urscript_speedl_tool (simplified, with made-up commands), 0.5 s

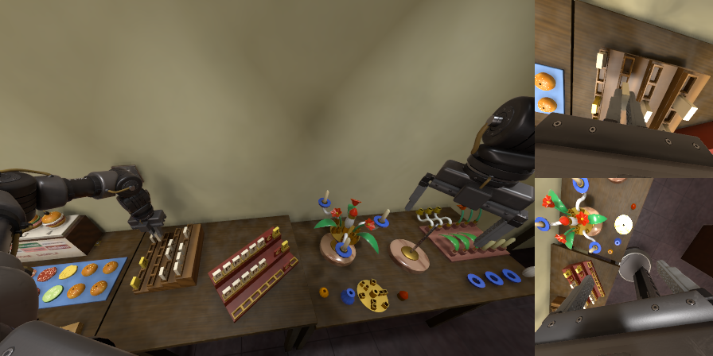R 372 307 239, 0 100 0, 65 0 -76, 110. L -461 650 440, 0 100 1, 99 0 14, 10. Camera 774, 0 62 78, 100 0 0

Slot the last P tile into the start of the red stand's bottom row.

right: speedl(in_tool([0.000, 0.000, 0.000, 0.00, 0.00, 0.00]), a=5)
right: rq_move(0)
left: speedl(in_tool([-0.071, 0.077, -0.125, -0.01, -0.01, 0.57]), a=5)
left: rq_move(255)
